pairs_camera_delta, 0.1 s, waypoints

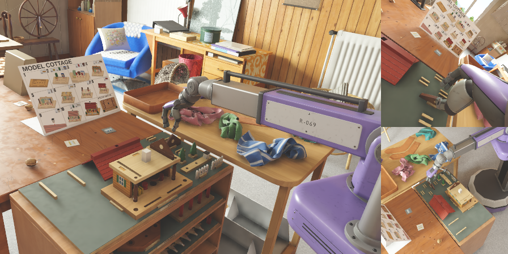R -81 -3 1301, -10 90 43, -71 -37 60, 27, tips 15 27 122, 23 69 123, 7 69 123, -9 31 79, -18 32 70. Base. Camera 692, 10 -90 -43

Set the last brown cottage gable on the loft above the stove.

position x=+10 y=+11 z=+30 rotation rx=+0.4 ry=-3.5 rz=-1.3 grip=+1 thumb thumb_x=+0 thumb_y=+0 thumb_z=+0 index index_x=+0 index_y=+0 index_z=+0 middle middle_x=+0 middle_y=+0 middle_z=+0 ring ring_x=+0 ring_y=+0 ring_z=-1 little little_x=+0 little_y=+0 little_z=+0 | base forward=+1 left=+0 turn_left=+0.0
